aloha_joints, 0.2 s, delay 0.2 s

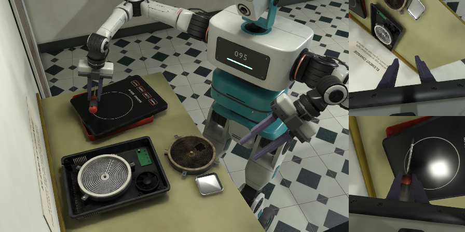R joints 120 84 -123 106 -99 82 156, 419 -494 129, 13 -15 -98, -72 67 -20, 25. L joints 110 86 -83 137 -80 63 -108, 410 211 313, 54 -46 -71, -10 80 -59, 47. Torso joints 363. Base. Camera 1053 467 1035, -57 -47 -68, -64 77 0
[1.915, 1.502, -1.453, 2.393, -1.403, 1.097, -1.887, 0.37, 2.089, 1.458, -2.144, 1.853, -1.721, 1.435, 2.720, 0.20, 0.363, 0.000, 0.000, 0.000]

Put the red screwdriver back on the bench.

[1.914, 1.494, -1.453, 2.392, -1.408, 1.097, -1.880, 0.37, 2.091, 1.469, -2.142, 1.858, -1.725, 1.436, 2.715, 0.00, 0.363, 0.000, 0.000, 0.024]
